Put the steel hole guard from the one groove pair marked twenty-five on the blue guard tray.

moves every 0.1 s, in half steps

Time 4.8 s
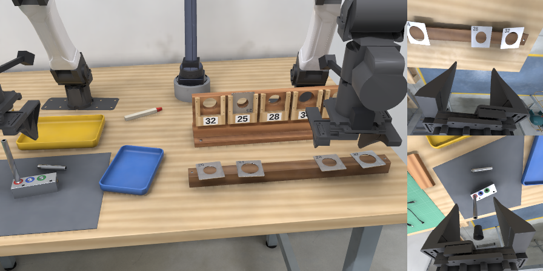C533 R410600401501600502600499493075 L557602393499600501600501495075

L500500500500500500489
L497494504500506500500
L492484511500514500482
L485478515498522501500
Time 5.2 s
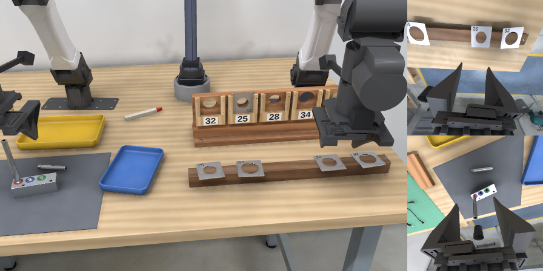C533 R410600401501600502600499493075 L557602393499600501600502494053

L479472516498532501489
L467466515496542500500
L461458511491552500488
L455452510489558501500
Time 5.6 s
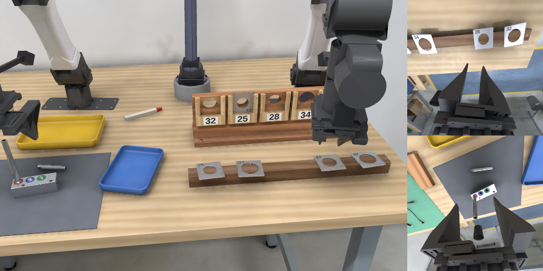C533 R410600401501600502600499493075 L552601394499600502597502478030

L455450508489562501500
L455450510489562501500
L454452511491564500500
L455454514492564502500
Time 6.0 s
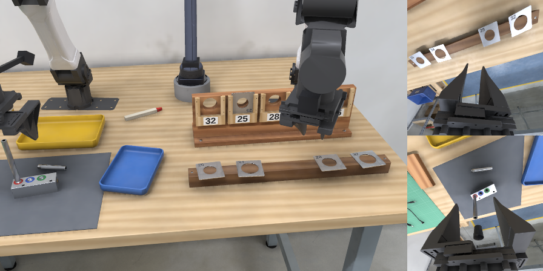C533 R410600401501600502600499493075 L545597396498600500588502453030

L455456514492564502500
L458456515492564502500
L458454515492564502500
L455456514492566502500
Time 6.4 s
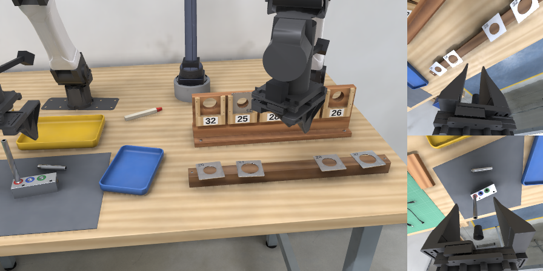C533 R410600401501600502600499493075 L539595398498600500572502430030

L456456511492566502500
L456458511492566502500
L458460511493566504500
L461462511493564504500
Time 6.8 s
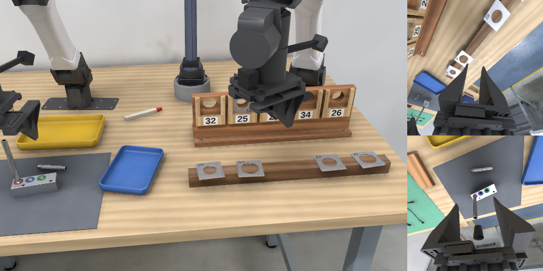C533 R410600401501600502600499493075 L533593400498600500553501415030

L463462510493564504500
L466468513495562503500
L473476517497558504500
L480482517499552503500
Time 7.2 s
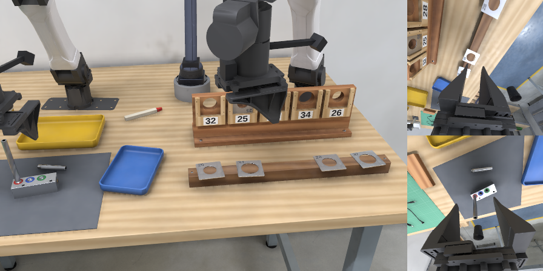C533 R410600401501600502600499493075 L528591401498600501528501404030

L487488514499544503500
L493490513499534503500
hold
hold
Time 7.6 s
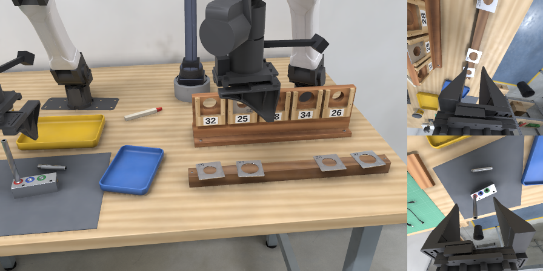C533 R410600401501600502600499493075 L526591402498600501512501401030

L499492512
hold
hold
L494492519497504504500
L488496529496498505500
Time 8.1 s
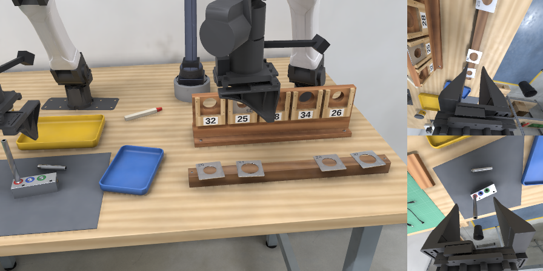C533 R410600401501600502600499493075 L526591402498600501511501401030

L482496548494498505500
L474494567
L470492590
L467490610495496507500
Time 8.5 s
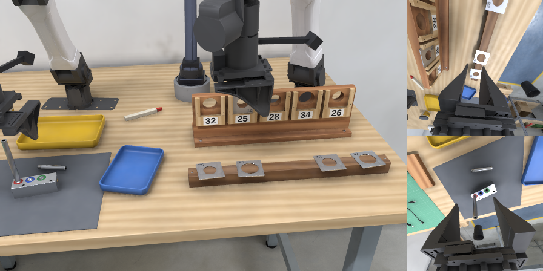C533 R410600401501600502600499493075 L524592410498600501509501400030

L468494620497496506500
L471498621
L475506612498494505500
L480512596
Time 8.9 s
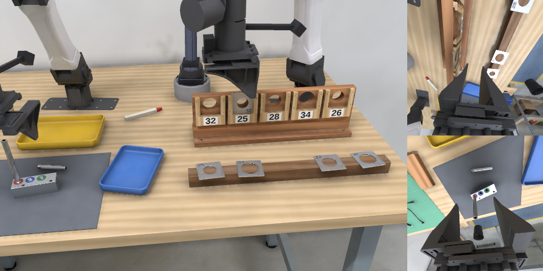C533 R410600401501600502600499493075 L520591428497600501506501400030

L484514574
L487512552
L489508531
L491506518
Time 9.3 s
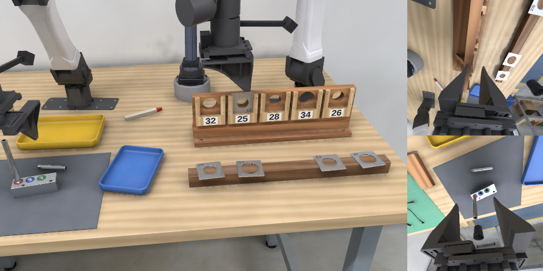C533 R410600401501600502600499493075 L519593437497600501508502400030

hold
hold
L496502505497498504488
L494510505499498503500
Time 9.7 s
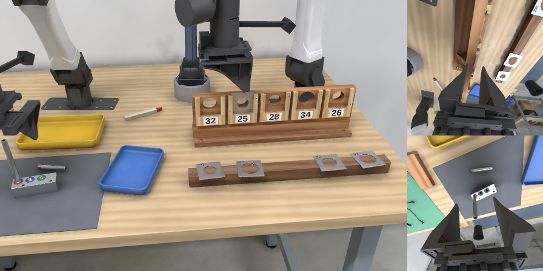C533 R410600401501600502600499493075 L518593438497600501509501400028

L492520506500500500500
L491528509
L491536509
L490538507500498500500
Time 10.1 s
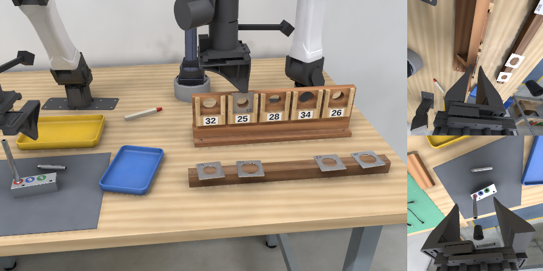C533 R410600401501600502600499493075 L518596439497600501509501400018

L491536505
L491528500
hold
L491524500501498502482
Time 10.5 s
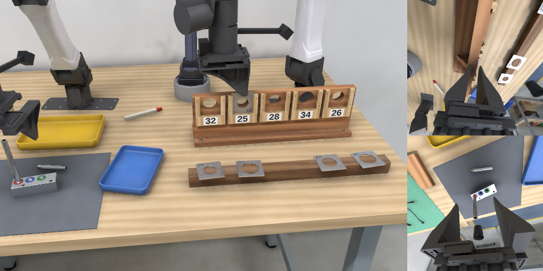C533 R410600401501600502600499493075 L518597439497600501509501400018

hold
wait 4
L493498504
L495472503
L495454503
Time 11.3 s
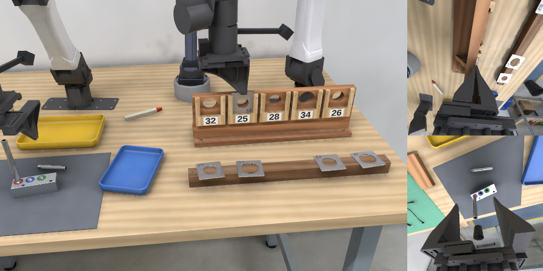C533 R410600401501600502600499493075 L518597438497600500509500400000

L494436505
L495424507497498506500
L498424510492498511500
L503430505487498514500
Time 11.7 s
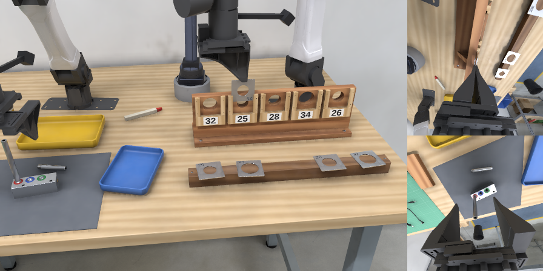C533 R410600401501600502600499493075 L518589438497600500509500400000

L500432500481498516500
L480440492476498510500
L452454482471498501500
L414476466464496496500
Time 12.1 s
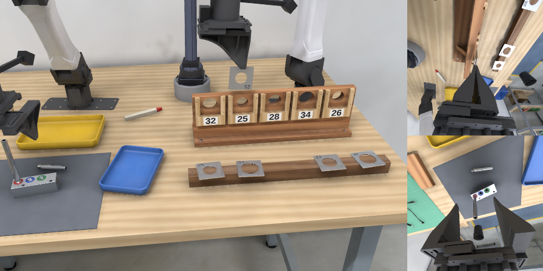C533 R410600401501600502600499493075 L516581438490599491509492401000

L385498447460494492500
L369520435456490494500
L363530427453490497500
L359532424451490501500
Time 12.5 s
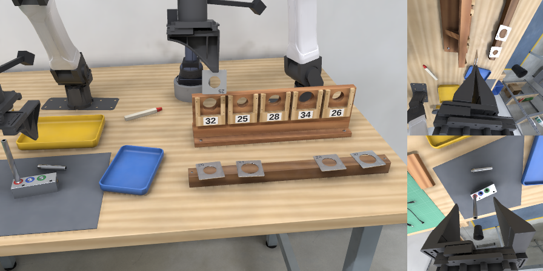C533 R410600401501600502600499493075 L501583433496597477507477403000

L359530424452490503500
L356532422452492503500
L357540424452492503500
L363548427452492503500
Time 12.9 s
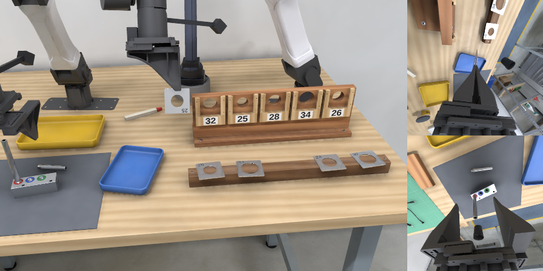C533 R410600401501600502600499493075 L482589424497591460508460409000

L369558435449492502500
L383566439446494501500
L395574446444494500500
L422580457446494496500
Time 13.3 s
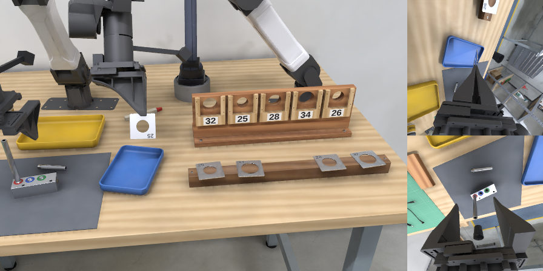C533 R410600401501600502600499493075 L465599417499582443508443418000

L443580469450494495500
L460568476460494496500
L476556481468496499500
L488542486478496500500
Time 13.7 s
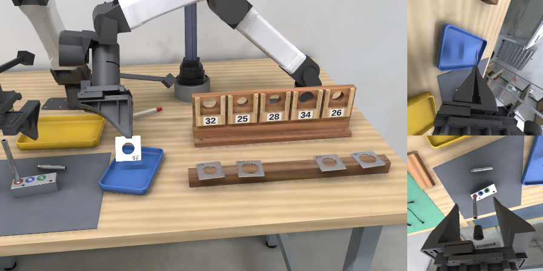C533 R410600401501600502600499493075 L459609415502571430507430429000

L496530488
hold
hold
L503506489494498501500
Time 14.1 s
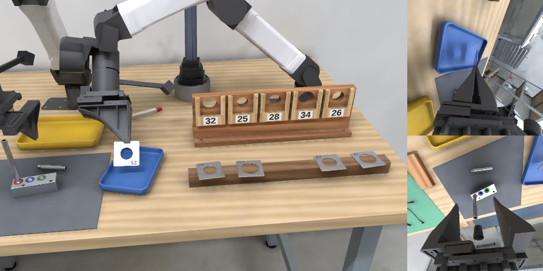C533 R410600401501600502600499493075 L458610413501568427508427432000

L510500484496500500500
L512508480496500502500
L512518480498502501500
L510532481498502501500
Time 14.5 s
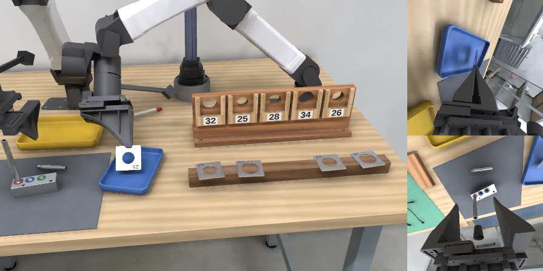C533 R410600401501600502600499493075 L459614413502568427507427432000

L509542482499500498500
L502540486
L500538491500502500500
L501540493
